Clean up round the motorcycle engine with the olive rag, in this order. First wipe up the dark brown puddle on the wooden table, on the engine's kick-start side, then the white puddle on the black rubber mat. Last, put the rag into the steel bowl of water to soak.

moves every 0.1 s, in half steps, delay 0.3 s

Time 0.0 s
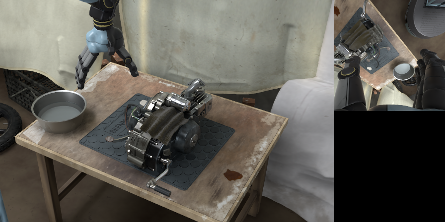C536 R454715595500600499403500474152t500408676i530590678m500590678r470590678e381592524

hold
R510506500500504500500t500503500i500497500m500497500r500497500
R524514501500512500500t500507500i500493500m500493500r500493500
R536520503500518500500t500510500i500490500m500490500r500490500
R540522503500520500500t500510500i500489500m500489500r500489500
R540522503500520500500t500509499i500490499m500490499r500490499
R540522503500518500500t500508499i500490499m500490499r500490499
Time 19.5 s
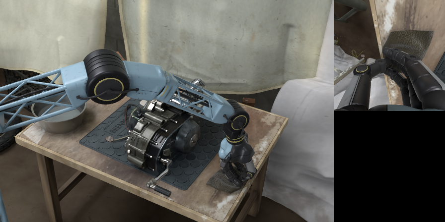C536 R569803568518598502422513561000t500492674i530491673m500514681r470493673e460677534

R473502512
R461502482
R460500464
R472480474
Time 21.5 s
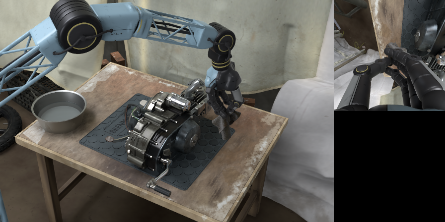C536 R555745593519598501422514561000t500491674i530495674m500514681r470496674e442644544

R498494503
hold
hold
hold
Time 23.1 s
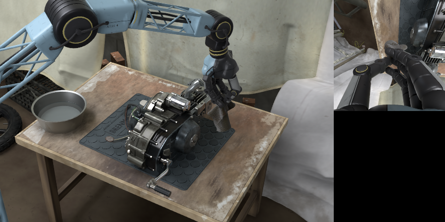C536 R553738596518598501422514561000t500491674i530497676m500514681r470499675e440640545

hold
hold
hold
hold
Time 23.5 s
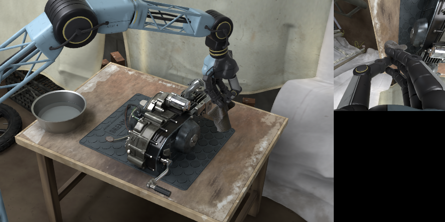C536 R553738596518598501422514561000t500491674i530497676m500514681r470499675e440640545

hold
hold
hold
hold
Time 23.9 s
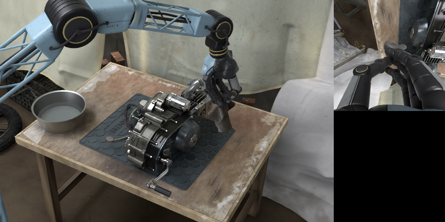C536 R553738596518598501422514561000t500491674i530497676m500514681r470499675e440640545

hold
hold
hold
hold
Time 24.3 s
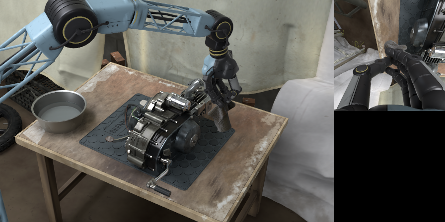C536 R553738596518598501422514561000t500491674i530497676m500514681r470499675e440640545

hold
hold
hold
hold
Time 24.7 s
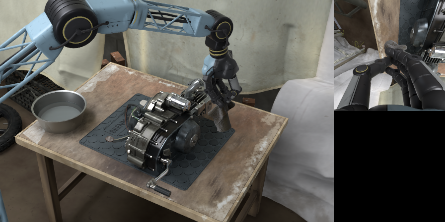C536 R553738596518598501422514561000t500491674i530497676m500514681r470499675e440640545

hold
hold
R481482508502500504500
R461464518505500506500
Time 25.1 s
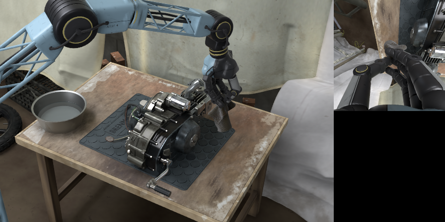C536 R553738596518598501422514561000t500491674i530497676m500514681r470499675e440640545

R442444529507498508500t500508497i500499500m500485494r500499500
R431440533507498511500t500506497r500500501
R424442540507498513500t500509496m500484494r500499500
R419450546507498513500t500511495i500498499m500483493r500498499
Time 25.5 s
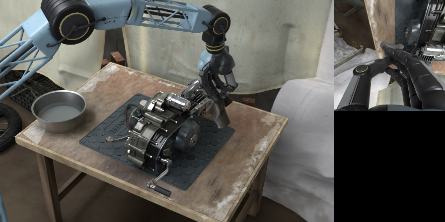C536 R546732599515599504421509561000t500491674i530497676m500514681r470499675e436635544

R416466556t500513494i500497499m500481493r500496498
R414480562502500504500t500515493i500496498m500480492r500496498
R412492568t500514493
R416498566t500508496i500502500m500483493r500502500
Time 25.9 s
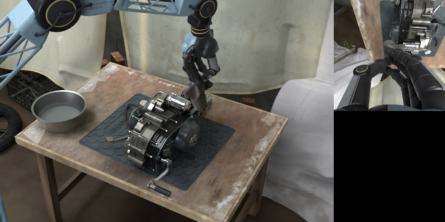C536 R531722607508599509420501560000t500492674i530496675m500514681r470497675e430628543

R416502569t500506497i500504501m500485494r500504501
R416502569i500504502r500504502
R418504570
R421508573
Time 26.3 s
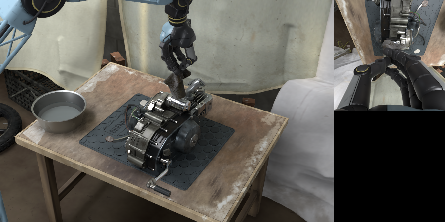C536 R511721623508599509420501560000t500492674i530495674m500514681r470496674e418619548

R427516578
R435524581
R442532584
R450538588502500501500
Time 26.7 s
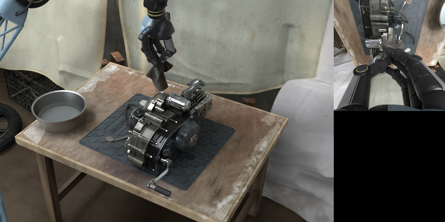C536 R496722637508599509420501560000t500492674i530497676m500514681r470499676e413617553

R454542588
R459546589t500507497i500499500m500484494r500499500
R459546589t500506497m500485494e505544555
R460546588e518550545
